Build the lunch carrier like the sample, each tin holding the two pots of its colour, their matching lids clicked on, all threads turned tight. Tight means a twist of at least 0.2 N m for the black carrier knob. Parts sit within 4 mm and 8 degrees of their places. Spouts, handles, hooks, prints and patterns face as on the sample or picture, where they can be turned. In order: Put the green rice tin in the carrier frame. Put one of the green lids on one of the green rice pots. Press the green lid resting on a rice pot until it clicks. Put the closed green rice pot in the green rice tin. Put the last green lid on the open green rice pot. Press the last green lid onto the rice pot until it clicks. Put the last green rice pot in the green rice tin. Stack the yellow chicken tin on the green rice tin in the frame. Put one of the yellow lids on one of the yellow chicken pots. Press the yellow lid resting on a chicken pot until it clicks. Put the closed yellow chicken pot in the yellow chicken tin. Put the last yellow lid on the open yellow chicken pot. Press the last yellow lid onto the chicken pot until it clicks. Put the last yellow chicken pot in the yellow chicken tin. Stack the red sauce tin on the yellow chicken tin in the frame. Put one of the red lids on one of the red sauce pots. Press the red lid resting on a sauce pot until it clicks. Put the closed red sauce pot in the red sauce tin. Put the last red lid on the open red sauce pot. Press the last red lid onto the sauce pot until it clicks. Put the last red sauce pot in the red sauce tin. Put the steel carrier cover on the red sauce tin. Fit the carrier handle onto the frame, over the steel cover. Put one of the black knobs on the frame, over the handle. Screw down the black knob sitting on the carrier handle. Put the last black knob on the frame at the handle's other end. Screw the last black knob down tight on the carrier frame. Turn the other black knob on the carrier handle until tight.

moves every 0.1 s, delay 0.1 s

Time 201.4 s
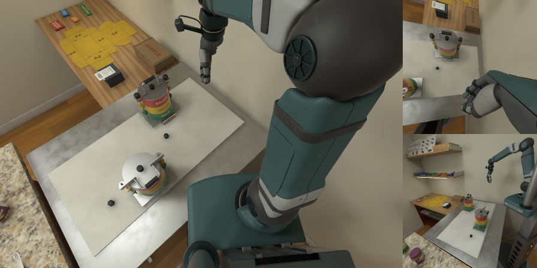C563 R501615357498580439502561580008t515535624i524559625m507558625e529530283 E496562

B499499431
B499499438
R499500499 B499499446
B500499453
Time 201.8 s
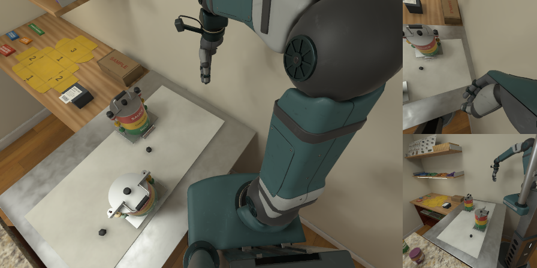C563 R501615357498580439502561580008t515535624i524559625m507558625e529530283 E496562

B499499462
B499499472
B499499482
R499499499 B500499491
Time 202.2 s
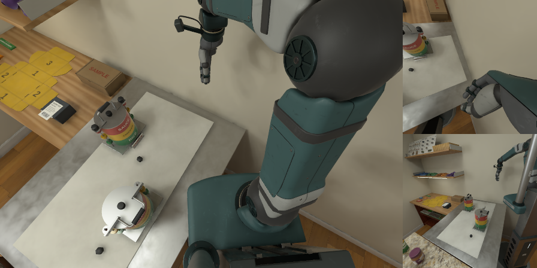C563 R501615356498580439502561580008t515535624i524559625m507558625e530530284 E496562

B498499502
R499500500 B493499513
B487499525
R499499497 B481499532
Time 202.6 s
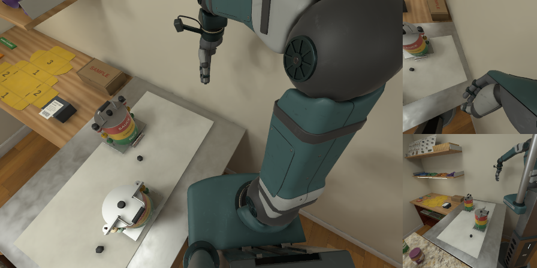C563 R500615356498579439502561579008t515535624i524559625m507558625e530530283 E496562

R499499497 B475499540
B471498548
B467498556
B463498561
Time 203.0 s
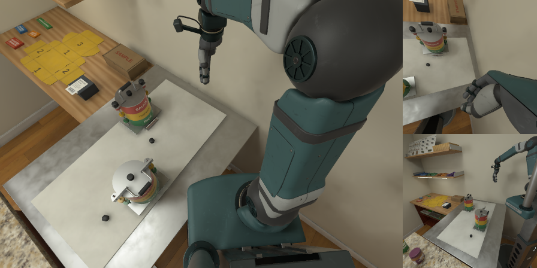C563 R500615356498580439502561579008t515535624i524559625m507558625e531530285 E496562

B460498566
R500499499 B459498573
B458497577
B457497579
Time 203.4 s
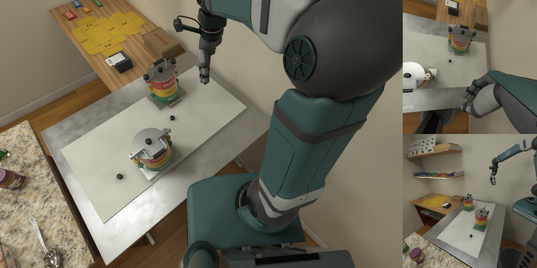C563 R500614356499580439502561580008t515535624i524559625m507558625e531530286 E496562

B457497578
B458498575
B460498572
B463498568
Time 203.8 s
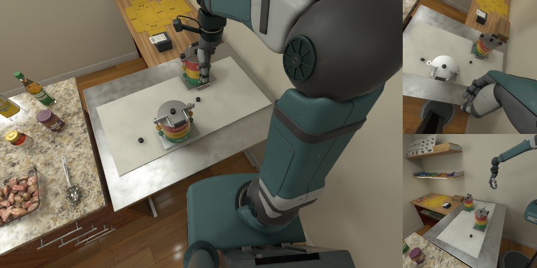C563 R500614356499580440502560580008t515535624i524559625m507558625e531530286 E496562

B467498562
B472499553
B476499544
R502501502 B481500535
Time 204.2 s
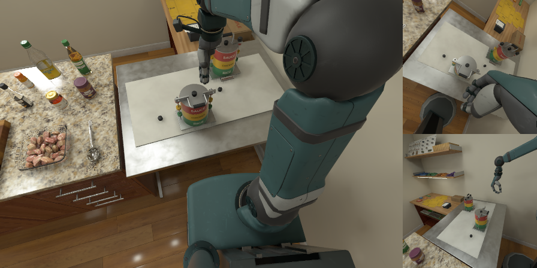C563 R500614356499580440502560580008t515535624i524559625m507558625e531530286 E496562

B487500525
R501500501 B493500514
R501500502
hold
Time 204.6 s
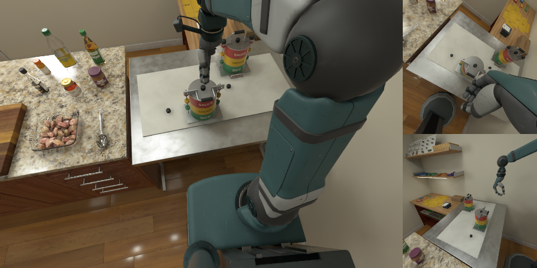C563 R500614356498580440502560580008t515535624i524559625m507558625e530530284 E496562

hold
hold
hold
hold
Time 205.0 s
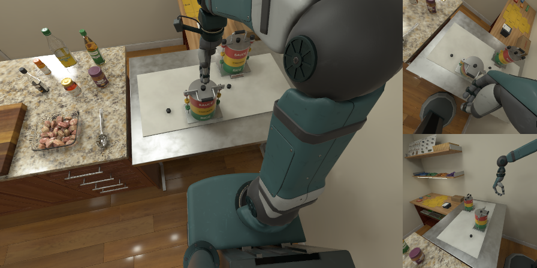C563 R500614356498580439502561580008t515535624i524559625m507558625e530530284 E496562

hold
R501510504508499502500t500495500i500505500m500505500
R503522508516497505500t500488500i500511500m500512500
R505534511524496507500
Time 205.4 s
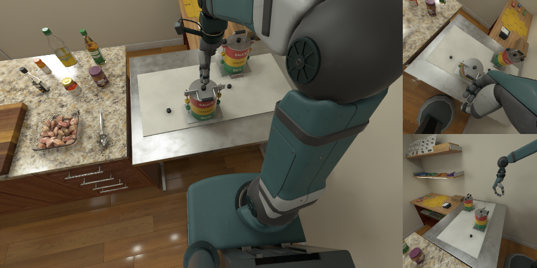C563 R500617358497583445500555583013t515533624i524562625m507561625e530530282 E496562

R506541514529495507500
R506545515532495507500
R506547516534495506500
R506547515535495505500
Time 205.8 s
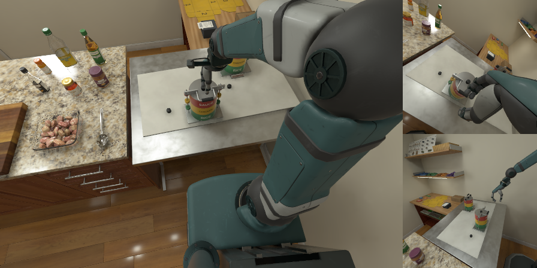C563 R502635365492598481491518598031t515524624i524570625m507570625e533528277 E496562

R506547516535496505500
R506547516534497504500
R505547516533498503500
R505547515533498502500
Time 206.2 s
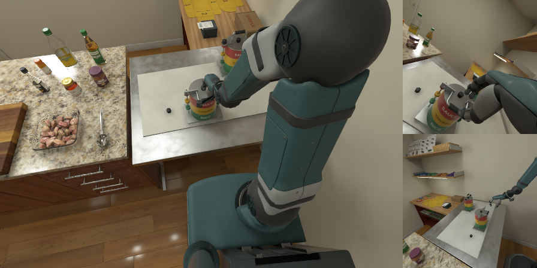C563 R504653373486595528485470594032t515523624i524570625m507570625e530532290 E496562

R504547514532499502500
R504540511527499502500
R503531507521500501500
R502518502514500501500
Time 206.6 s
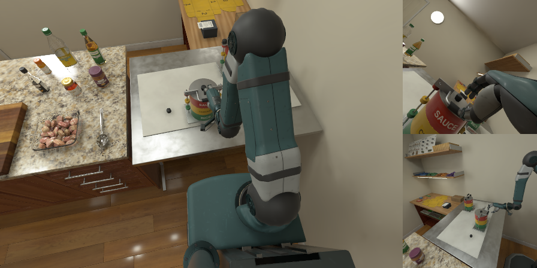C563 R505670380484576562485436575032t515523624i524570625m507570625e522556324 E496562

R501508500
hold
hold
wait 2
R500504503
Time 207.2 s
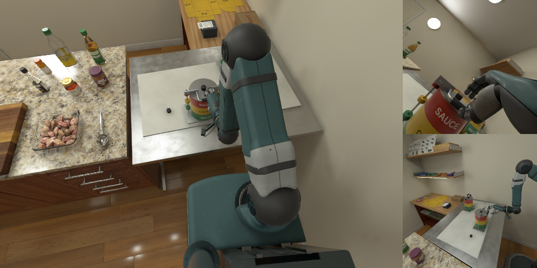C563 R505673381483571569485429569032t515523624i524570625m507570625e521567332 E496562

R499507505
R499509507
R498509507
R499508507
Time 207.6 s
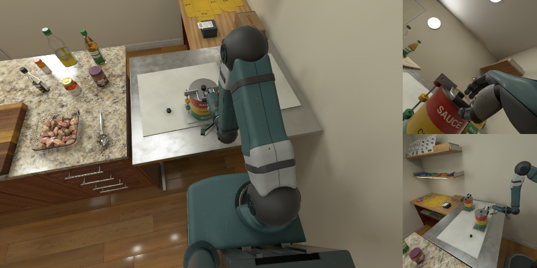C563 R505675383483571569485429569032t515523624i524570625m507570625e520570334 E496562

R499507507t500506500i500495500m500494500
R499505505t500512500i500489500m500488500
R499503502t500508500i500492500m500492500
R500501501t501511497i499496499m499495498
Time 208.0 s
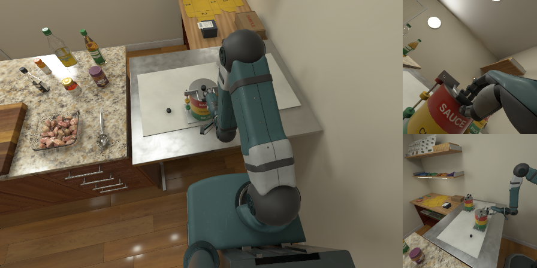C563 R505678385483571569485429569017t515531624i524563625m507563626e520572335 E496562

Rt503525490i498490496m499489494
Rt505537481i497483492m499483490
Rt505538479i497480491m499480489
Rt505538478
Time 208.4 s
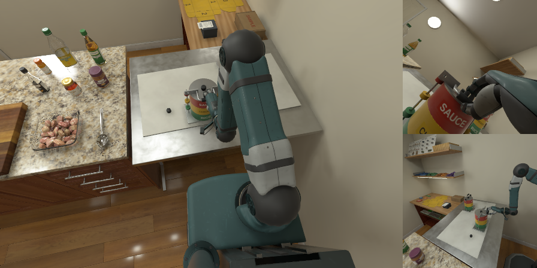C563 R505678385483571569485429569011t516535623i524561624m508561624e520573335 E496562

Rt505539479i496480492m496480490
Rt504537480i496482493
Rt504534483i497483494m494482492
Rt504532485i498485494m494484492
Rt503529487i497487495m496485493
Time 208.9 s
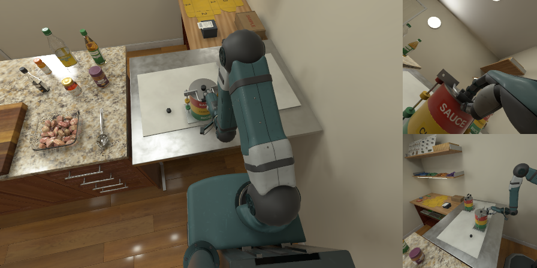C563 R505678385483571569485429569011t515534623i524561624m509561625e520573335 E496562

Rt503526489i497488496m499486494
Rt503525490m500487494
Rt503524490i499488496
Rm499488494
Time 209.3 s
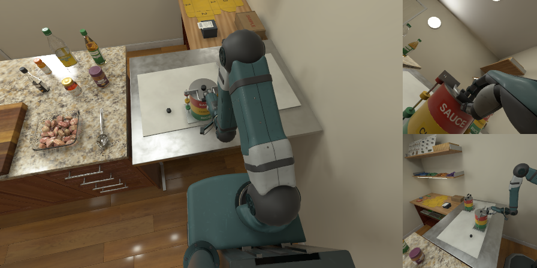C563 R505678385483571569485429569012t515534623i523561625m506561625e520573335 E496562

hold
Ri498489496
R501499500
hold
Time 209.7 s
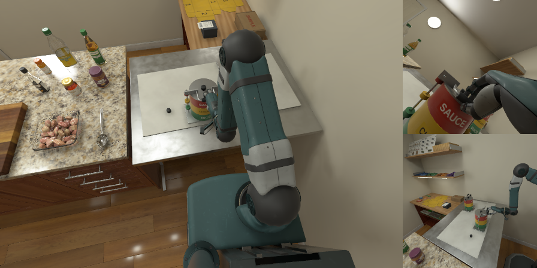C563 R505678385483571569485429569012t515534623i524561625m506561625e520573335 E496562

Ri498488496
hold
R500496500499500499500
R500489500496500499500
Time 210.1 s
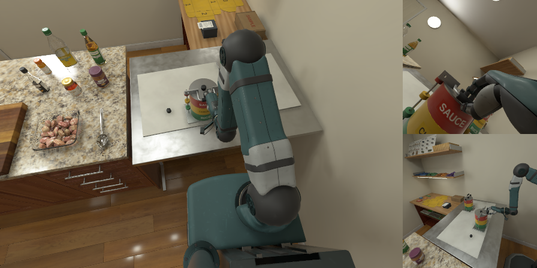C563 R505678385484571569485429569012t515534623i523561625m506561625e520573335 E496562

R500484500493500499500
R500484500492500498500
R500486501492500498500
R500488501492500498500
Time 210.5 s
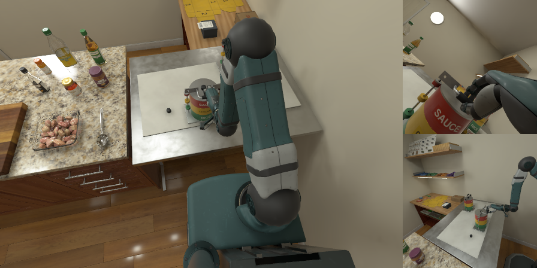C563 R505673386485577562484437576012t515534623i523561625m506561625e521563330 E496562

R500489502492500498500
R500489502492500498500t502525490i498487495
R500490502491500498500
R500490502491500498500
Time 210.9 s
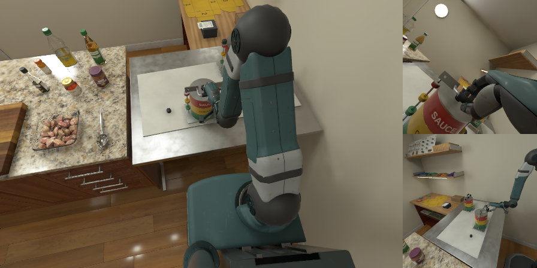C563 R505669386487584552482446583012t515534623i523561625m506561625e523554322 E496562

R500491502492500498500
R500491501493500498500
R500493501495500499500
hold
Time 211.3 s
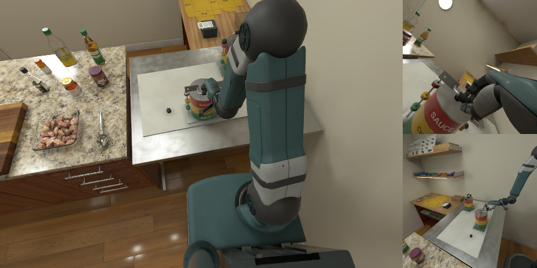C563 R505666386490590542481457588012t515534624i523561625m506561625e525547315 E496562

hold
hold
hold
hold
R499497502496500499500t501525489m500487494
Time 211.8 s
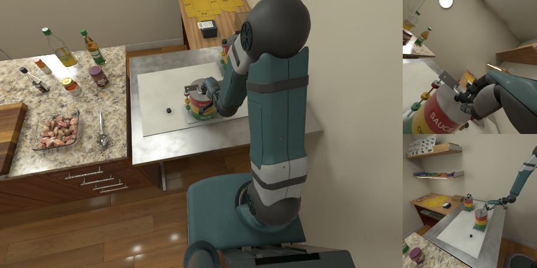C563 R505665386490591541481458589012t515534624i523561625m506561625e525546314 E496562

R499495504492500498500
R498491506488500497500
R498490507485500496500t502526489
R497489508483500496500
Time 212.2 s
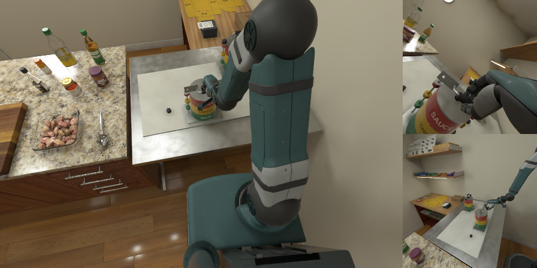C563 R504664387492594532480467592012t514534623i523561625m507561625e526543310 E496562

R497489509483500496500
R497490510482500496500
R497491511482500496500
R497492512482500496500
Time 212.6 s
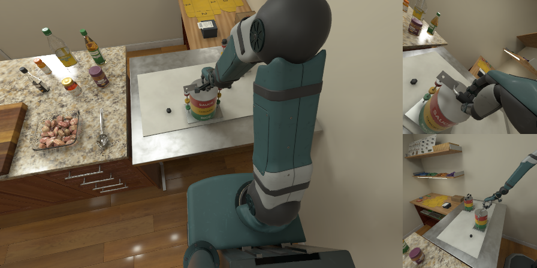C563 R503660390497600508479492597012t514534623i523561625m507562625e527540306 E496562

R497493512482500496500
R497494512482500496500
R497496512482500496500
R497497512482500496500
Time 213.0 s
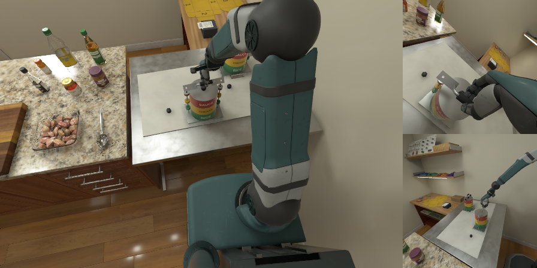C563 R502657394503598482479518596012t514534623i523561625m507562625e526543311 E496562

R497497513482500496500t503525490
R497499513482500496500
R496500513482500496500
R496502513482500496500
